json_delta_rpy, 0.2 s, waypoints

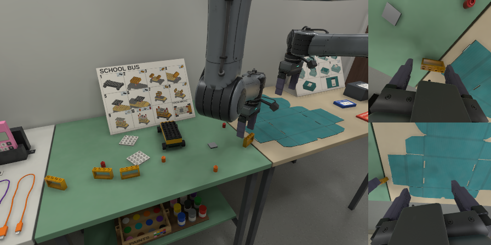R 170 -290 965, 0 0 -100, 0 -100 0, 94. L 166 -45 848, 0 0 -100, 19 -98 0, 73. Base. Camera -282 600 1332, 69 -51 -51, -60 -80 0

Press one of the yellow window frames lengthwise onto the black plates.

{"right": {"position": {"x": 0.1, "y": 0.2, "z": 0.0}}, "left": {"position": {"x": -11.5, "y": -12.9, "z": -1.3}, "rotation": {"roll": 0.0, "pitch": -0.1, "yaw": -0.5}}}
